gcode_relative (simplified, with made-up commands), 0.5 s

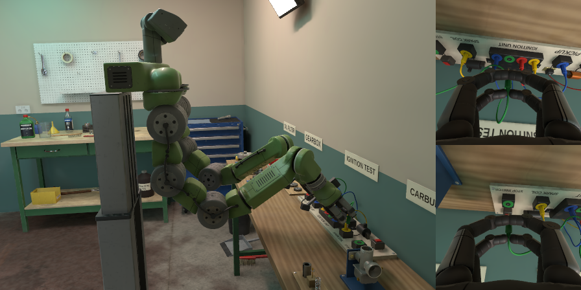R 628 -227 120, 61 -1 -79, -7 100 -7, 0, tips 18 -3 130, 18 6 130, -18 9 130, -18 -9 130. L 626 -13 122, 61 -1 -79, -6 100 -6, 0, tips 18 4 131, 18 -5 131, -18 -9 131, -18 9 131. Base. Camera 147 -1241 585, 8 98 -20, 100 -8 -3

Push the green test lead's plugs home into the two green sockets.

T1 G91 G1 X30.6 Y-3.4 Z-37.6 A2.9 B-1.3 C-3.4 S0.0
T2 G91 G1 X33.1 Y-2.6 Z-38.6 A2.8 B-1.2 C-3.1 S0.0
